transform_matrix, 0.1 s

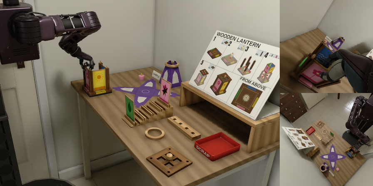R 422 173 949, 7 2 -100, 99 -12 7, 20, tips 13 23 105, 20 56 106, 6 56 105, -8 33 55, -18 33 50. Base. Camera -144 -1269 1512, 49 76 -42, 84 -54 1
matrix: 0.114 0.991 0.068 0.422 0.993 -0.115 0.017 0.173 0.025 0.065 -0.998 0.949; gripper: 0.020; thumb: 0.013 0.023 0.105; index: 0.020 0.056 0.106; middle: 0.006 0.056 0.105; ring: -0.008 0.033 0.055; little: -0.018 0.033 0.050
base: 0.000 0.000 0.000

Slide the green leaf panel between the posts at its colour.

matrix: 0.114 0.992 0.060 0.423 0.993 -0.114 -0.010 0.156 -0.003 0.061 -0.998 0.980; gripper: 0.027; thumb: 0.013 0.019 0.105; index: 0.019 0.059 0.106; middle: 0.006 0.059 0.105; ring: -0.009 0.034 0.056
